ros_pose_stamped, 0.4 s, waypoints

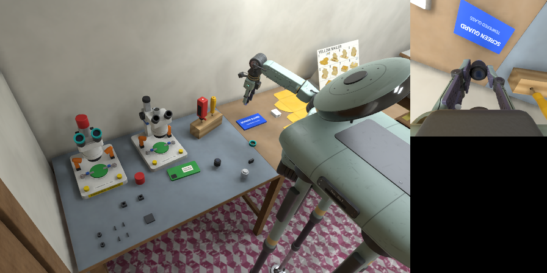R 776 -197 142, 12 -2 -99, -40 91 -7, 32. Base. Camera -163 691 1036, 60 -40 -69, -50 -86 6
pose: {position: {x: 0.7758, y: -0.1968, z: 0.1420}, orientation: {x: -0.206, y: 0.977, z: -0.022, w: 0.059}}
gripper: {position: 0.0319}
base: {forward: 0.0000, left: 0.0000, turn_left: 0.000}

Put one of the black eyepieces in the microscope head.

pose: {position: {x: 0.7321, y: -0.1123, z: 0.2250}, orientation: {x: -0.225, y: 0.968, z: -0.031, w: 0.111}}
gripper: {position: 0.0000}
base: {forward: -0.0001, left: 0.0011, turn_left: 0.000}
